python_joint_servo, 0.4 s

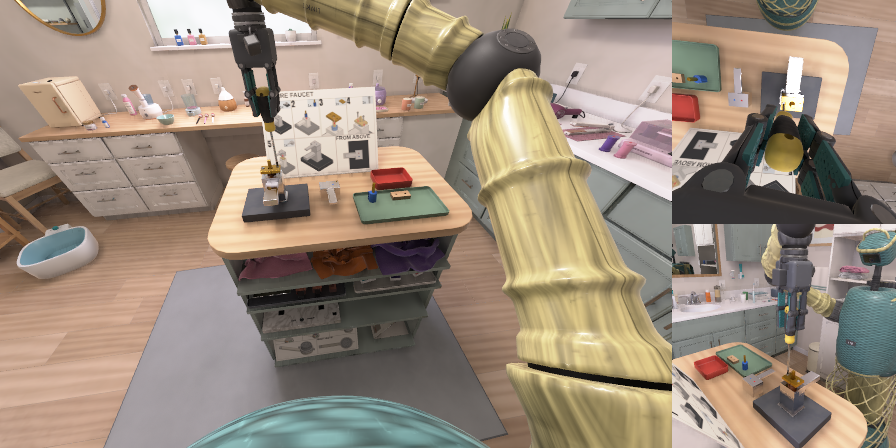R joints 117 7 91 66 113 106 -112, 771 115 300, 0 0 -100, 10 100 0, 31. Torso joints 503. Base. Camera 132 -34 463, 76 -2 -65, -4 -100 -2
arm.servo_j([2.046, 0.120, 1.592, 1.155, 1.976, 1.844, -1.951])
arm.gripper.move(0.031)
torso.move(0.503)
base.move(0.000, 0.000, 0.000)

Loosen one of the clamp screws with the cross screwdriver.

arm.servo_j([2.087, 0.115, 1.535, 1.144, 2.030, 1.815, -1.779])
arm.gripper.move(0.000)
